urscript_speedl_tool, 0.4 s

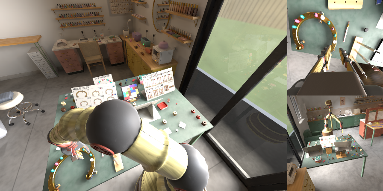R -376 738 204, -1 100 1, 79 0 61, 32. Base. Camera 950, 0 71 70, 100 -1 0

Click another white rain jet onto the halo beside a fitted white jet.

speedl(in_tool([-0.001, 0.152, -0.163, 0.00, 0.01, 0.26]), a=5)
rq_move(194)
set_base([0.000, 0.000, 0.000])
